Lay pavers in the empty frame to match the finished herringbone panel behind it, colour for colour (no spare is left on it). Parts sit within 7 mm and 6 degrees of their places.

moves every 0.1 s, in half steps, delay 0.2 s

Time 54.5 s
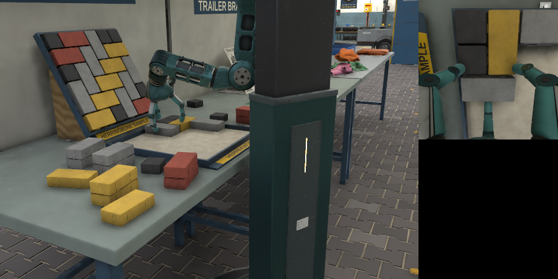C516 R460584608511597520551511415099t500443653i550529652m449529652e527540573

hold
hold
R498494496
R498488494
R498478494
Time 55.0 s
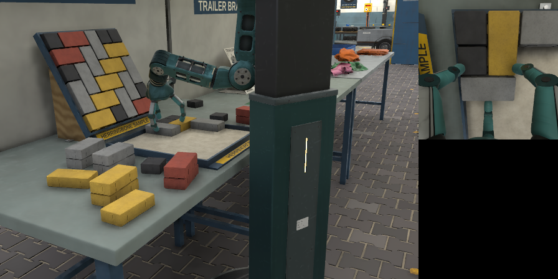C516 R460584608511597520551511415099t500443653i550529652m450529652e527540573

R502472500500502500500
R517468513500508502500m498501500
R538468530498516504500m496502500
R563476544499526508500
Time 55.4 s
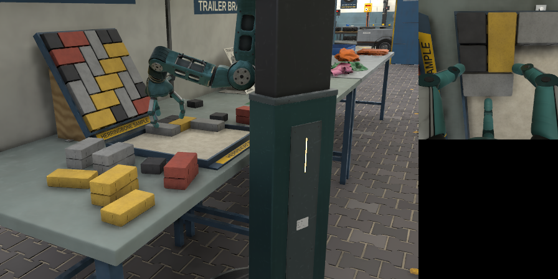C516 R460580608511597520550512414095t500443653i550529652m454526652e526540573

R580484553497534510500
R588492554497536510500
R587496550497538508500
R587498544498538506500
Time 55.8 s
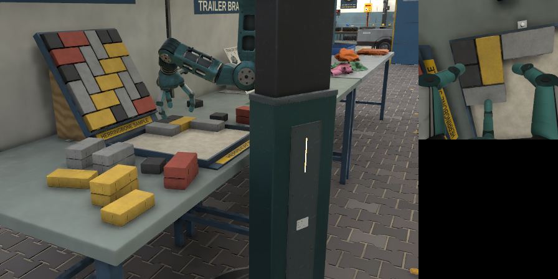C516 R473575617509598516532512406098t500443653i550529652m451528652e535540571

R589498540498538506500
R589496538498536506500
R588496534496536506500
R588496530496538506500
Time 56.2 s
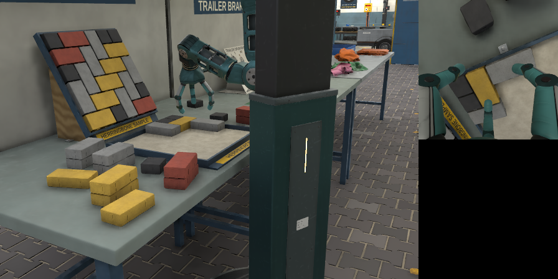C516 R491575626506599511505511401098t500443653i550529652m451528652e541540566

R588498526496538506500
R588498522496538504500
R585496518496538504500
R583496515496538504500
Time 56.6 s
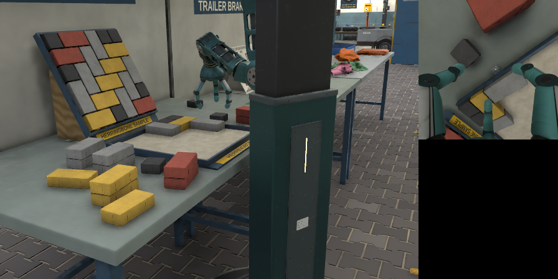C516 R509574632503600507478507403098t500443653i550529652m451528652e541539560

R585498512496538502500
R585500510496538502500
R581504509496536502500
R565514506496528502500
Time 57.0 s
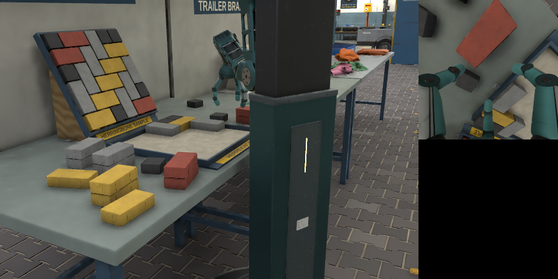C516 R526574634501600503453503412098t500443653i550529652m451528652e536539558

R546522503496520500500
R524518500498512498500
hold
hold
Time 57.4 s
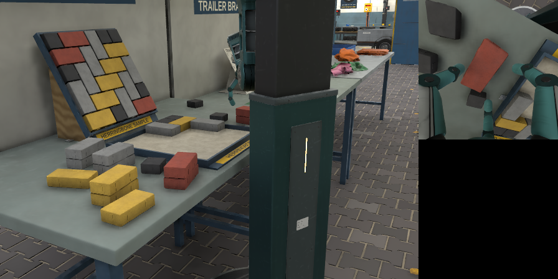C516 R539577635499600500437499422098t500443653i550529652m451528652e533539559

hold
R498522500t500505500i495497500m505497500
R500540500t500511500i490494500m510494500
R500534500t500511500i489494500m511494500
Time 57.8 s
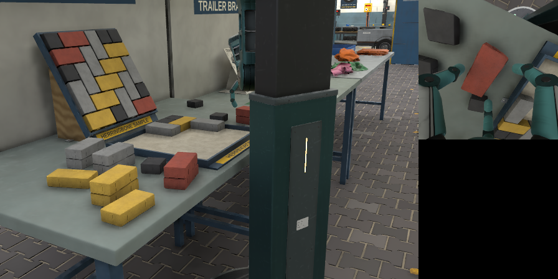C516 R539577635500600500436500423098t500443653i550529652m451528652e533539559

Rt500511500i489494500m510494500
Rt500498500i490494500m510494500
Rt500506499i494496499m507496499
Rt500518496i482489495m519489495
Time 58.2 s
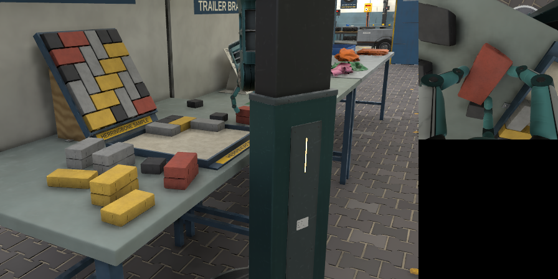C516 R539583635500600500436500423078t500451653i540523652m459523653e534539558

Rt500531492i472484489m528483489
Rt500532491i470482488m530482487
Rt500533491i475484490m528482488
R500500500t500532492i478485491m523485490
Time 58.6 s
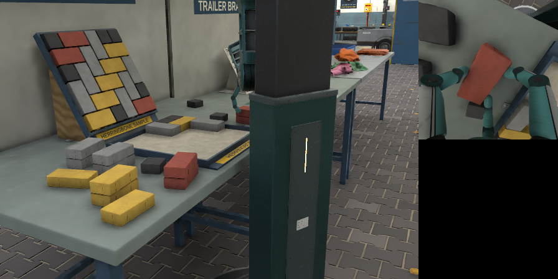C516 R539583635500600500436500423068t500450652i533519651m466520651e534539557

R500498500i479485491m520485491
R500492500i479484491m520485491
R500486502i480484491m520484491
R500480502i480483491m519483491
R498478500502498500500i481483491m519483491
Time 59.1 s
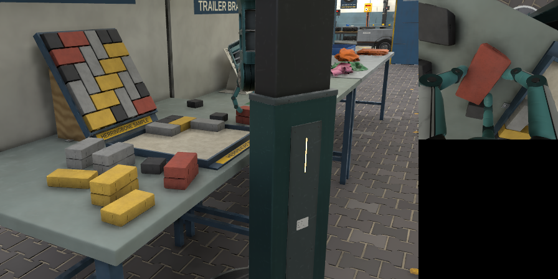C516 R539582635500600500436500423066t500449652i532518651m469518651e534539558

R482470497500488500500i481482491m518482491
R462468496500478500500i481481491m518481491
R441474494500470500500i482481491m518481491
R429486491500464500500i482481491m517481491
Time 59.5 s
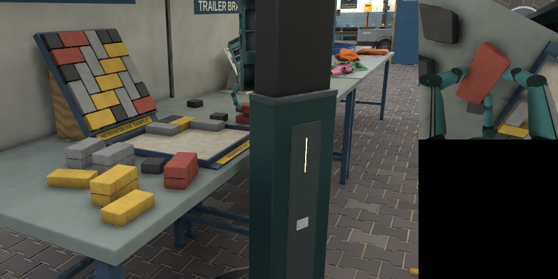C516 R536577635500600500440500420066t500449652i532518651m469518651e534539558

R423492487500460502500i483480491m517481491
R421496485500458502500i483480491m516480491
R423498483500460502500i484480492m516480492
R422498479500460500500i484480492m515480492
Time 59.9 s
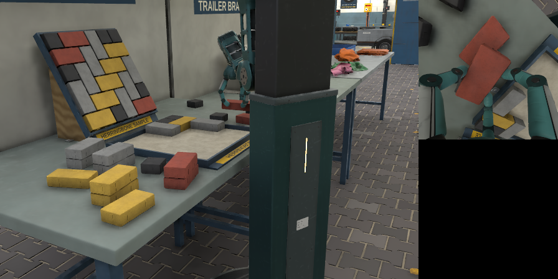C516 R522575633500600500463500407066t500449652i532518651m469518651e538539559

R422496477500460500500i485479492m515480492
R420496475500460502500i485479492m514479492
R420496471500460502500i486479492m514479492
R420498467500460502500i486479492m513479492
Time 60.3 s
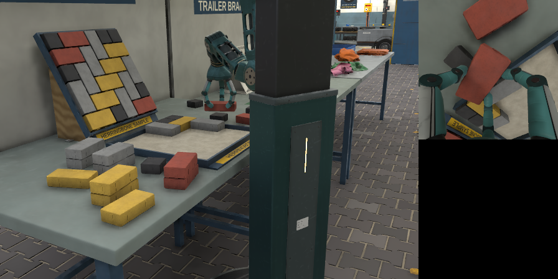C516 R506575629501600500491500400066t500449652i532518651m469518651e541539561

R422498465500460502500t500533491i487479492m513479492
R423496463500460502500i487478492m512479492
R423496459500460502500i488478492m512478492
R421496455500460502500i488478493m511478493
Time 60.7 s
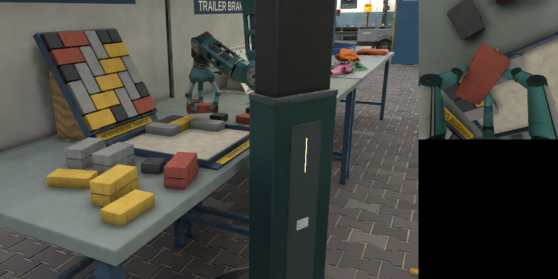C516 R490575622500600500519500402066t500449652i532518651m469518651e541540566

R421496451500460502500i488478492m511478493
R422496447500460500500i489478492m510478493
R424498443500460500500i489477492m510478493
R426496441500460502500i489477493m510478493
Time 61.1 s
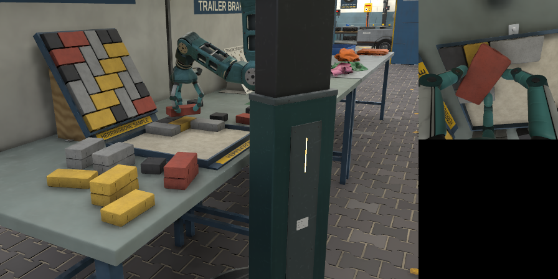C516 R473575613500600500547500412066t500449652i532518651m469518651e536540570

R426496437498460502500i489477493m510478493
R429496432498460502500i489478493m510478493
R429500430500460502500i489478493m510478493
R433504428500460502500i489478493m510478493
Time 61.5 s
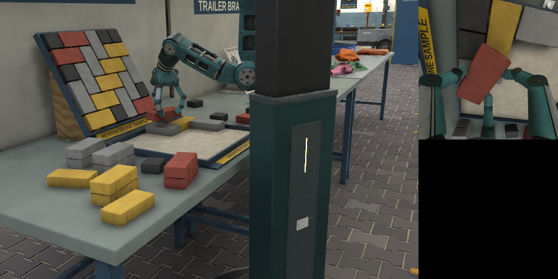C516 R458575600501600500570500428066t500449652i532518650m469518651e529540573

R448512441498468500500i489478493m510478493
R467520458498478500500i489478493m510478493
R485514479i489478493m510478493
R496504494i489478493m510478493
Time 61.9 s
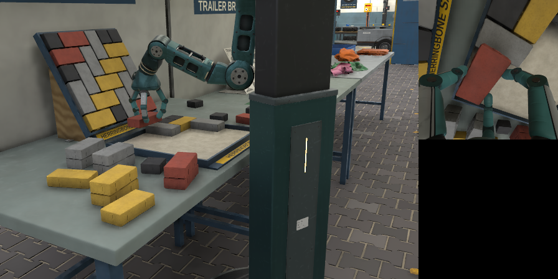C516 R446577587501600500586499448066t500449652i532518650m469518651e523540573

R500496502500500502500i489478493m510478493
R502498502500500502500i489478493m510478493
Ri489478493m510478493
Ri489478493m510478493
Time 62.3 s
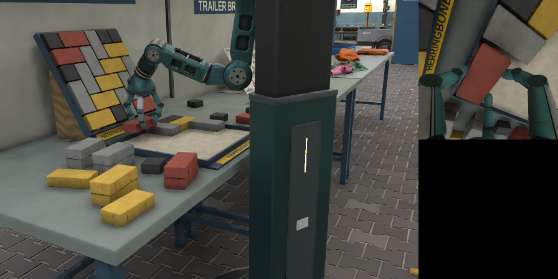C516 R444579585500600500587500451066t500449652i532518650m469518651e523540573

R500498500500500502500i489478493m510478493
R498514502500498504500i489478493m510478493
R498532502502498506500i489478493m510478493
R500538502502498504500i489478493m510478493
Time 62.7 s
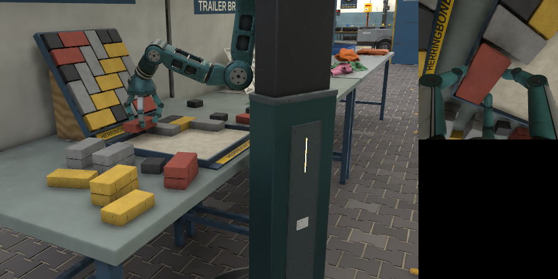C516 R444580585499600500587501451066t500449652i532518650m469518651e524540573

R500530502i489478493m510478493
R498520506500500502500i489478493m510478493
R499514508i489478493m510478493
R498506506i489478493m510478493
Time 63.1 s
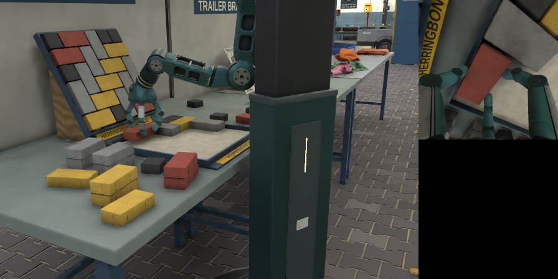C516 R444587586497600501588503452066t500449652i532518650m469518651e526540573

Ri489478493m510478493
Ri489478493m510478493
Ri489478493m510478493
R500498502t500525495i489486496m511486496
R500500500t500509499i497494499m503494499
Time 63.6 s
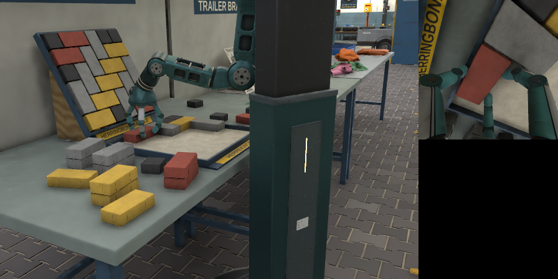C516 R443588587497600500587503452066t500449652i532518650m469518651e526540573

R500502500t500499500i501500500m499500500
Rt500499500
Rt500499500i502501500m498501500
R500496502t500499500i502501500m498501500
R498490502t500496500i507504500m493504500
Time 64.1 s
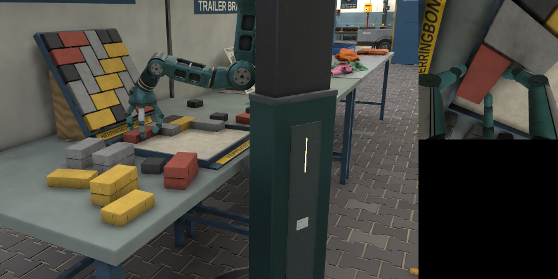C516 R444588587497600501587503452070t500446652i533519651m467519651e526540573

R500478502t500490500i517510501m482510501
R500464502t500492500i519511501m480511501
R505460508500508498500t500497500i513508501m488507501
R507460516498518498500t500502500i503502500m497502500
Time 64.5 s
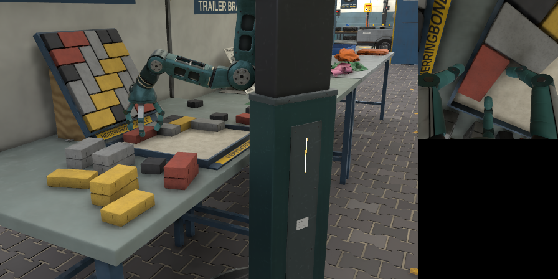C516 R443584587497600501587503452097t500438653i547527652m453527652e525540573

R510464525498526498500t500504500m502499500
R510468531500530498500t500504500
R512474533500534498500
R512478535500534498500
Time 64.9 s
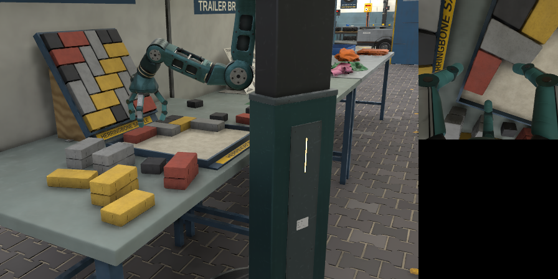C516 R445577592498600500579502438100t500441652i551529652m450529652e523540573

R512484535500534498500
R512490533500534498500
R510500527500528498500
R507508520500520498500
